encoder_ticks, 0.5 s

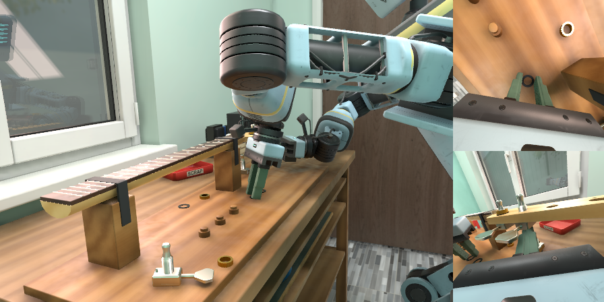R joints 109 22 -111 111 -45 -56 -62, 535 79 98, 71 70 11, 70 -72 1, 0. L joints 140 56 -119 131 73 -82 -50, 431 285 29, 17 22 -96, 80 -60 0, 25. Torso joints 307. Base. Camera 8 975 286, 57 -80 -19, -82 -58 -5
3285,2302,781,3310,1532,1409,1338,0,3638,2682,692,3542,2883,1115,1474,25,307,0,0,2048

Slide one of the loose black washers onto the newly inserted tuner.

3282,2302,783,3310,1523,1406,1341,0,3682,2664,756,3541,3021,1061,1647,22,308,0,0,2048
